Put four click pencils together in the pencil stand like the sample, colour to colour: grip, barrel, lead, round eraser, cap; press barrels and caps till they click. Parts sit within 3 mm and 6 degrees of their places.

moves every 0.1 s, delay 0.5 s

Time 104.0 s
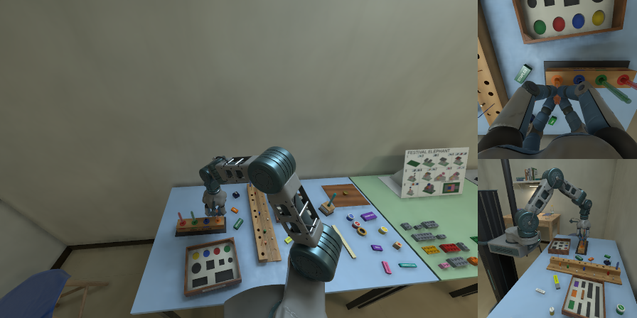C537 R476670371499600501424499565006t500488656i512500656m500512656r487500656e524567332

R500500500
hold
Rt500510495i484500491m500484491r515500492
Rt500503498i494500497m500495497r505500497
Rt500499500i501500500m500501500r499500500
Rt500497500i503500500m500503500r497500500
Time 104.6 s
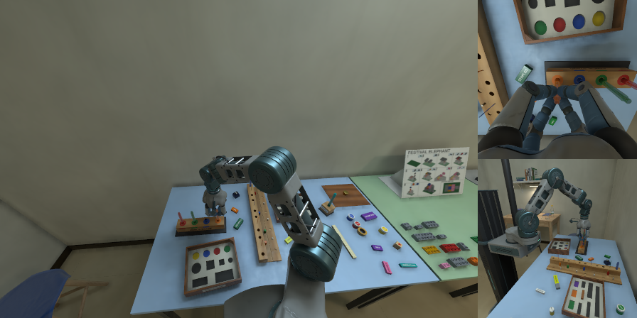C537 R476670371500600500424500565008t500487657i512500657m500513657r486500656e524567332

Rt500495500i505500500m500505500r495500500
Rt500492500i508500500m500508500r492500500
Rr494500500
Rt500496501r497500501
R500498500
R500488500
R501476502
R508468511
R517468522
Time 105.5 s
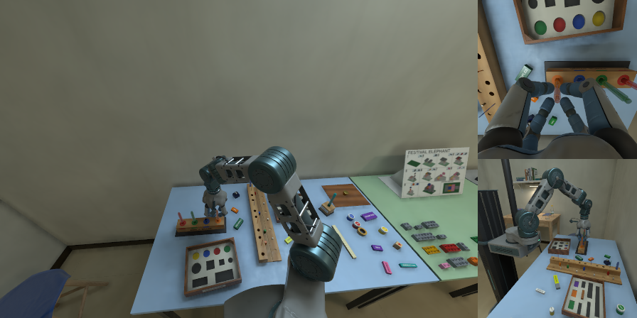C537 R476670371500600500424500565025t500478657i521500657m500522657r478500657e524567332

R526481534
R531495542e513509517
R533505546
R533509545
R532510544
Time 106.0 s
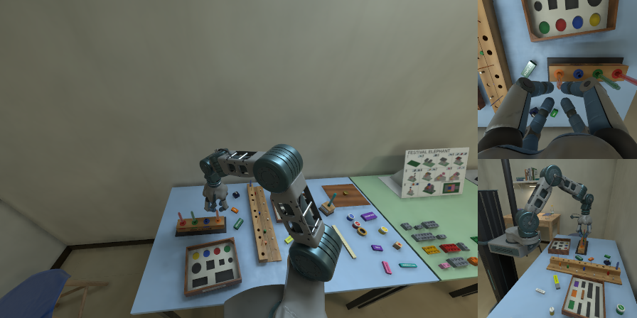C537 R480658375500600500424500565026t500478658i522500657m500522657r478500657e529564331

R532510545
R533510545
R533510545
R532510544
R532511544
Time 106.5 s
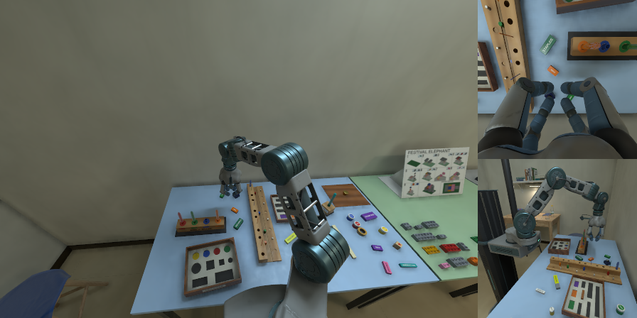C537 R497659398500600499424500565026t500478658i522500657m500522657r478500657e534570342

R529513540
R525515534
R516516523
R508515512
R502509504
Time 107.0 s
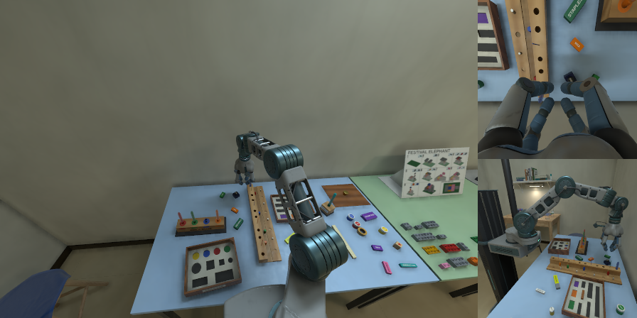C537 R514664422500600499424500565026t500478658i522500657m500522657r478500657e538581357

R500503501
hold
hold
hold
hold
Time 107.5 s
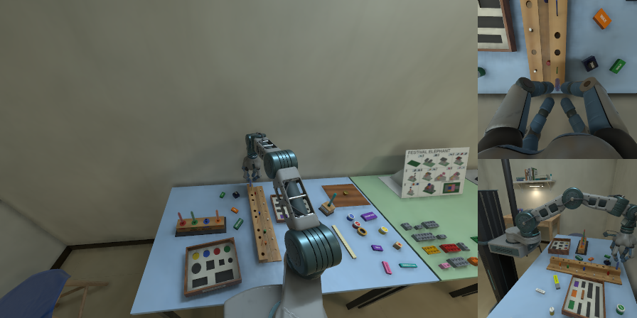C537 R522672432500600500424500565026t500478658i522500657m500522657r478500657e539590364

hold
R499506500
R499513500
R499518500
R500519500
R500516500
R500511500
R500506500
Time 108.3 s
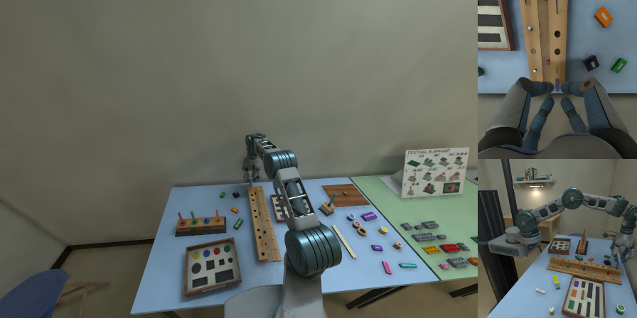C537 R522673433500600500424500565026t500478658i522500657m500522657r478500657e539591365

hold
hold
hold
Rt500506500i496500501m500496501r505500500
hold
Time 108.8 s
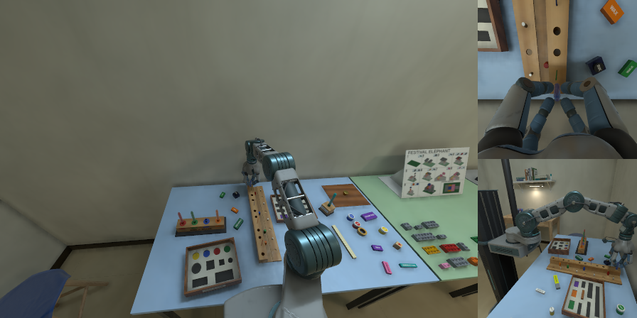C537 R522681433500600500424500565026t500478658i522500657m500522657r478500657e539594366

Rt500506500i496500500m500496500r505500500
Rt500506500i494500500m500494500r505500500
Rt500506500i494500500m500494500r505500500
Rt500506500r505500500
Rt500501499i499500500m500499500r503500500
Rt500507496i491500495m500491495r509500495
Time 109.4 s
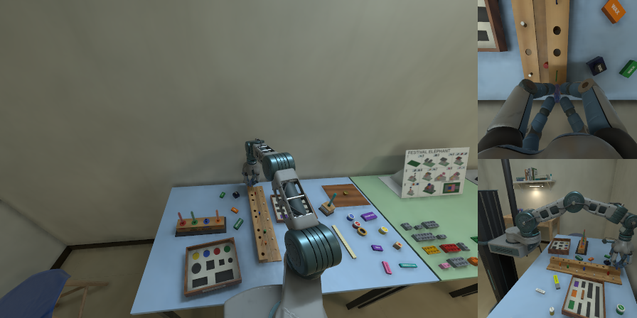C537 R522682433500600500424500565017t500483658i518500658m500519658r483500658e539594366

Rt500512493i482500490m500482490r517500490
Rt500516490i476500485m500476485r522500485
Ri477500486m500477486r521500487
Rt500515491
Rt500514492
hold
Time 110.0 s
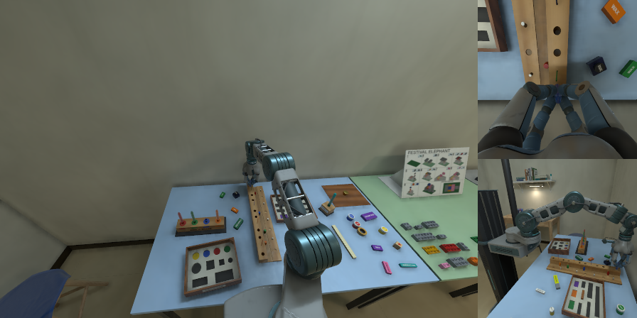C537 R522682433500600500424500565009t500487658i514500658m500515658r487500658e539594366

hold
R500487500e502498499
R499474499
R494463493
R486460485
R475467474
R468479465
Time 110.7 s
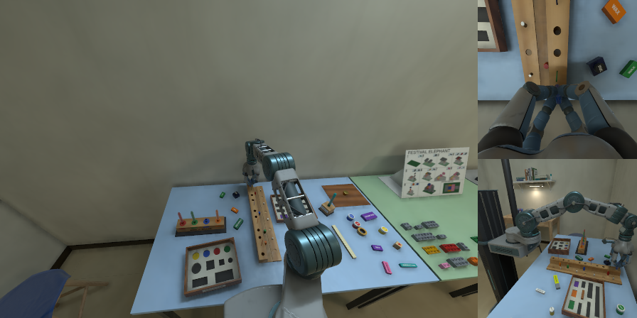C537 R522680432500600500424500565007t500489657i514500657m500515658r488500657e539594365

R463489460
R461494460
R461496460
R462497459
R462497459e488490480
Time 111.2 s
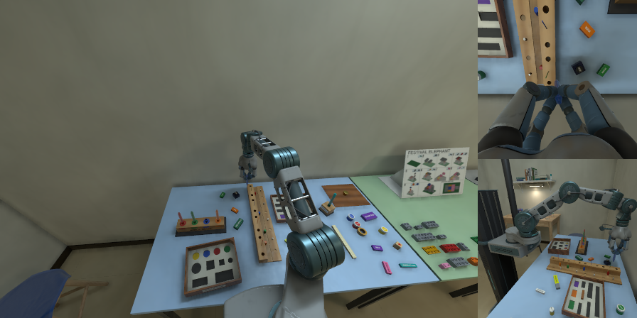C537 R512663423500600501424500565007t500489657i514500657m500515658r488500657e537581357

R461497459t500513493i477501486m501477486r520501488e488493481
R462497460
R462496460
R461496460
R462497460
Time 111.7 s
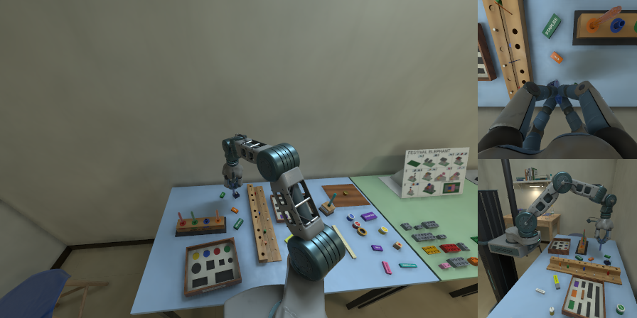C537 R492661401500600501424500565007t500489657i514500657m500515658r488500657e530572344

R465501463
R469504468i477501485m501477485r520501488
R479509478
R489512488
R496509496i477501486m501477486r520501488
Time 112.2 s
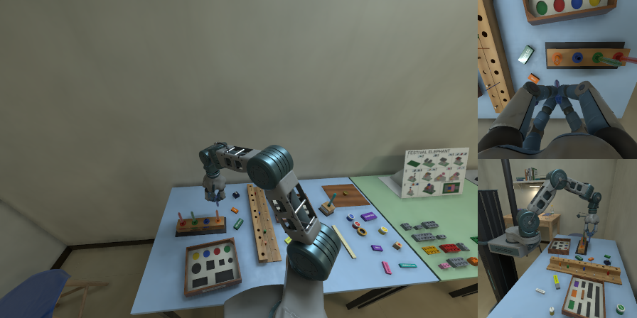C537 R471659380500600500424500565007t500489657i514500657m500515658r488500657e522569335

Ri477501486m501477486r520501488
Ri477501486m501477486r520501488
Ri477501486m501477486r520501488
Ri477501486m501477486r520501488
Ri477501486m501476486r520501488
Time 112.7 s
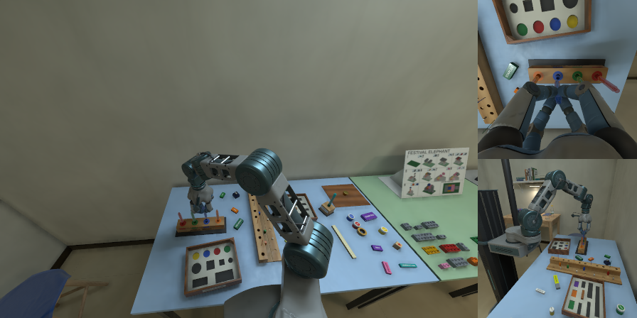C537 R461663369500600500424500565007t500489657i513500657m500515657r488500657e516569332

Ri477501486m501476486r520501488
Ri477501486m501476486r520501488
Rt500512494i477501486m501476486r520501488
Ri477501486m502476486r520501488
Ri477501486m502476486r520501488
Ri477501486m502476485r520501488
Ri477501486m502476485r520501488
R500502500i477502486m502476485r520502488
R499507499i477502486m502476485r520502488
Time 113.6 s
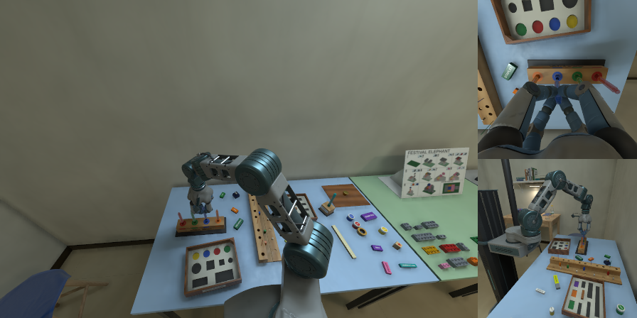C537 R461664370500600500424500565007t500488657i513500657m500515657r488500657e516569332

R499510499i477502486m502476485r520502488
R499508499i477502486m502476485r520502488
R500505500i477502486m502476485r520502488
R500504500i477502486m502476485r520502488
R500504500i477502485m502476485r520502488
R500504500i477502485m502476485r520502488
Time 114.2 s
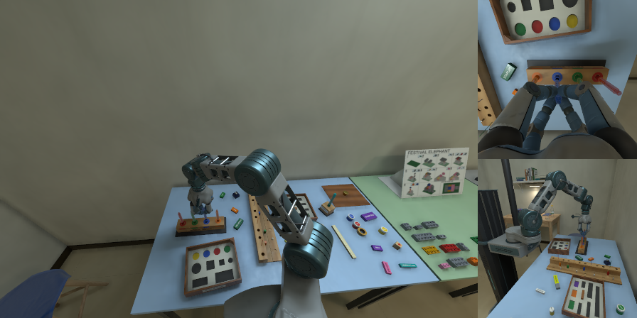C537 R461666369500600500424500565007t500488657i513500657m500514657r488500657e515570333

R500503500i477502485m502476485r520502488
Ri477502486m502476485r520502488
Ri477502486m502476485r520502488
R501502500i477502486m502476485r520502488
Ri477502486m502476485r520502488
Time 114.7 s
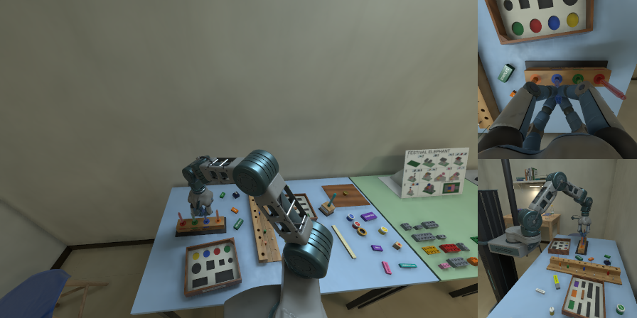C537 R461668369500600500424500565007t500488657i513500657m500514657r488500657e514571333

R501503500i477502486m502476485r520502488
R502506500i477502486m502476485r520502488
R502508500i477502486m502476485r520502488
R502510499i477502486m502476485r520502488
R501512499i477502486m502476485r520502488
R501510500i477502486m502476485r520502488
R502510500i477502486m502476485r520502488
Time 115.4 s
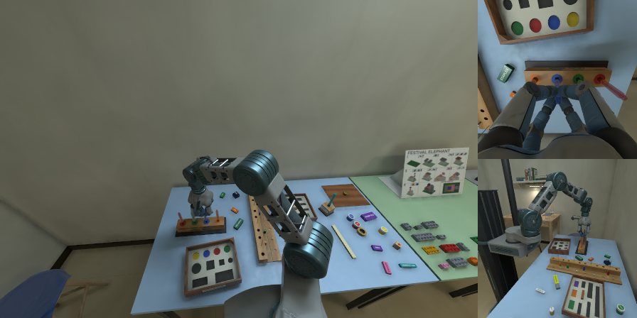C537 R461669369500600500424500565007t500488657i513500657m500514657r488500657e514571333

R502511500t500515492i478500487m500478487r520500487
R501508499
R501503499
R501501500
R501501500
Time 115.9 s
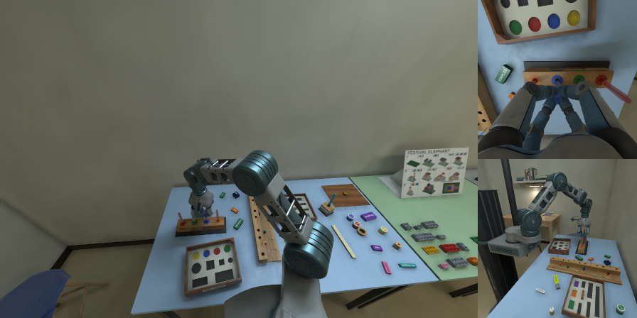C537 R461671370499600501424499565007t500488657i513500657m500514657r488500657e514571334

hold
hold
Rt500507496i489500494m500488494r511500494
R501501500t500500499i499500500m500501500r499500500
Rt500498500i502500500m500502500r498500500
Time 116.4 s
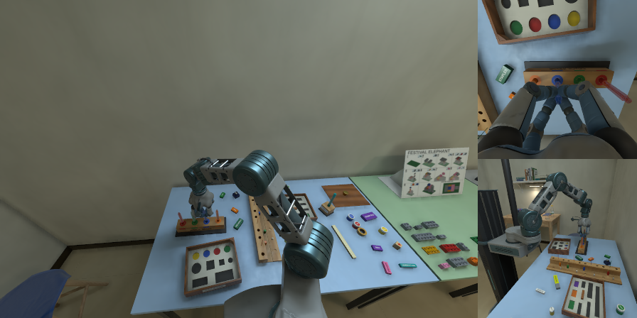C537 R461670369500600500424500565007t500489657i513500657m500515657r488500656e514571333

Rt500496500i504500500m500504500r496500500
Rt500491500i508500500m500507500r493500500
Rt500491500i508500499m500507499r492500500
Rt500494501i504500500m500503500r495500501
Rt500498500
R500494500
R500483500m500499500
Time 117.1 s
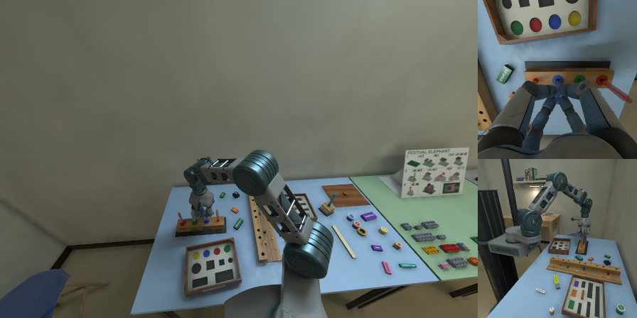C537 R462670369500600500424500565013t500486657i517500657m500518657r485500657e514571333

R506472497
R517466493
R531473487
R542487482
R548499480
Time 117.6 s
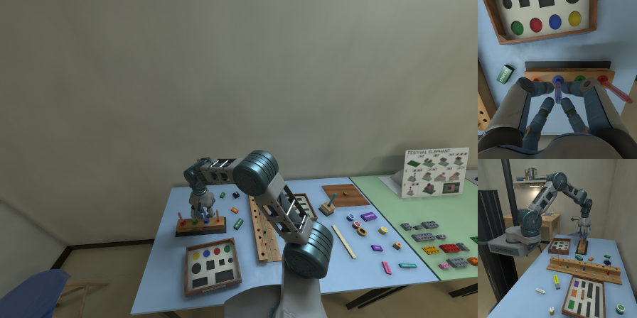C537 R462669369500600500424500565025t500478657i522500657m500522657r478500658e515570333

R549506479e539490481
R549509479
R550509479
R549509479
R549510479
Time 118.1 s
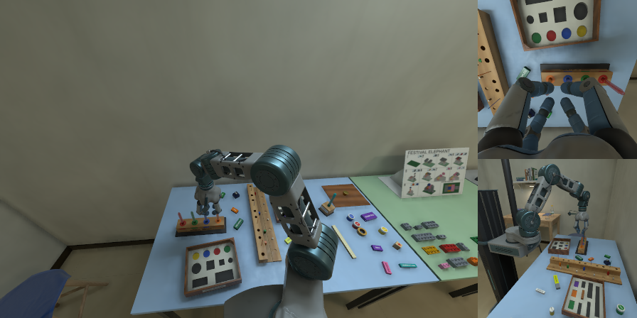C537 R476657363500600501424499565025t500478657i522500657m500522657r478500658e532561324

R550510479
R549509479
R546511480
R541514482
R531515487
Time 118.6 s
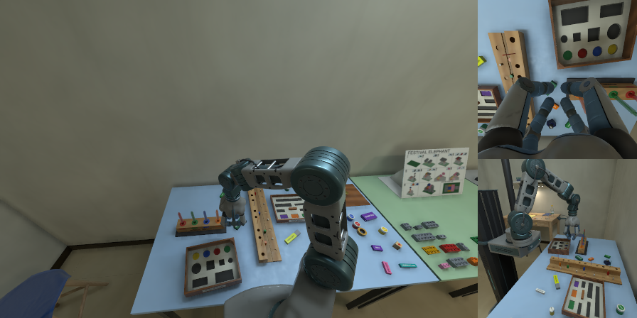C537 R502662352500600501424499565025t500478657i522500657m500522657r478500658e551556313

R518515493
R507512497
R502506499
hold
hold
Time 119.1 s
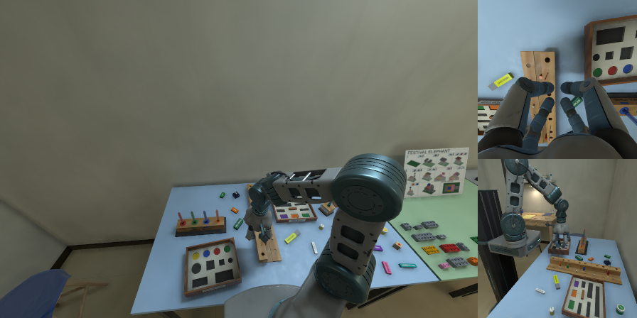C537 R526668342500600500424499565025t500478657i522500657m500522657r478500658e563554304

hold
hold
hold
hold
R500509501e496505503
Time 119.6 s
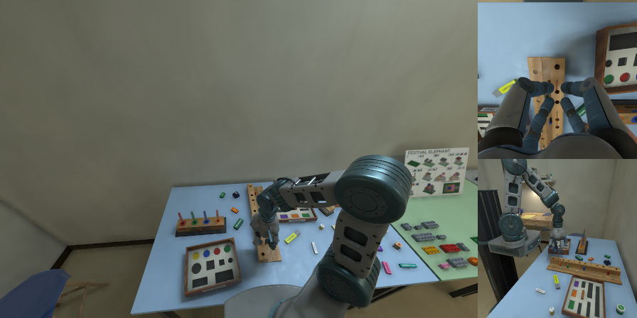C537 R529672340500600500424500565025t500478657i522500657m500522657r478500658e563554305

R500517501e492508507
R500518500e491508508
R500514500
R500508500
R500503500
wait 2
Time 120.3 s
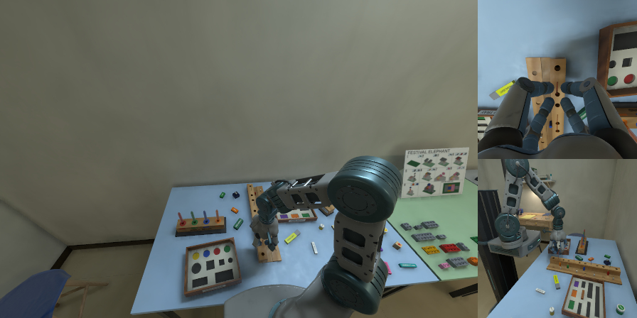C537 R529677340500600500424500565025t500478657i522500657m500522657r478500658e560556307

Rt500504500i495500500m500495500r505500500
hold
Rt500504500i495500500m500495500r505500500
Rt500504500i495500500m500495500r506500500
Rt500504500i495500500m500495500r505500500
Rt500504500i495500500m500495500r506500500
Rt500504500i495500500m500495500r506500500
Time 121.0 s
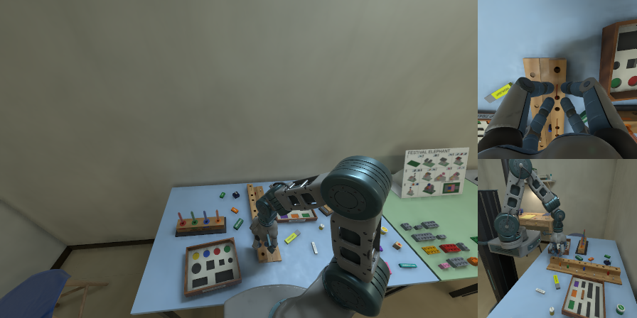C537 R529680340500600500424500565021t500480657i520500657m500520657r480500658e559557308

Rt500504500i495500500m500495500r506500500
Rt500504500i495500500m500494500r506500499
Rt500505500i494500499m500493499
Rt500506500i494500499
Rt500503499i496500498m500495498
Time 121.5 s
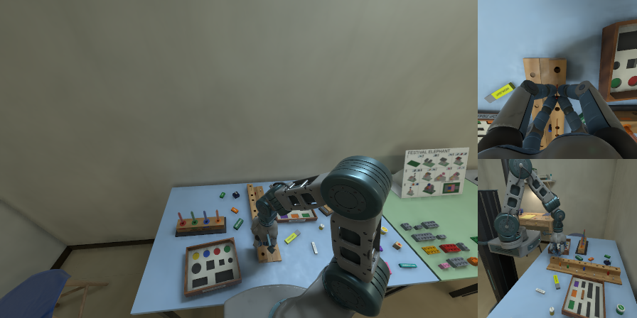C537 R529680340500600500424500565008t500486657i513500658m500513658r488500658e559557308

Rt500505497i491500496m500490495r510500495
Rt500506497i490500495m500489495
hold
Rt500508496i486500493m500486493r515500493
Rt500512493i480500488m500480488r521500488
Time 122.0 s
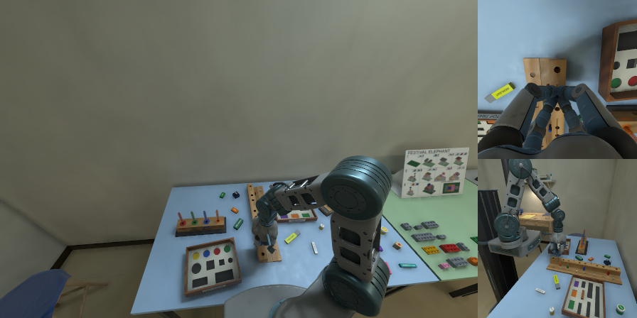C537 R529680340500600500424500565003t500489659i510500659m500511660r489500660e559557308

R500498500i481500489
R500487500t500509495i484500490m500484490r517500490
R499475501t500507496i486500492m500486492r515500492
R491463503t500506497i487500493m500487493r513500493
R480458505t500505497i488500494m500488494r512500494
R465463509i489500495m500489495
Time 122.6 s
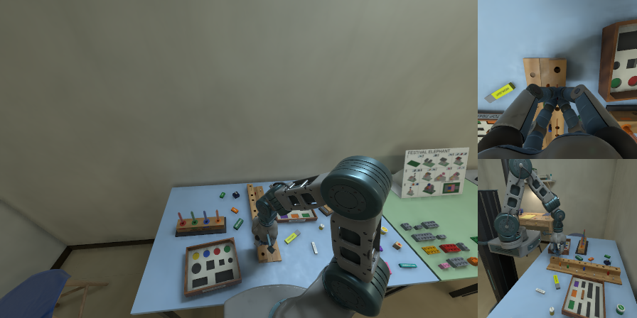C537 R529680340500600500424500565000t500493657i508500658m500508659r493500659e559557308

R454473513r511500494
R447482515t500504498i490500495m500490495
R445486515
R445488514
R445489515m500491495r510500495
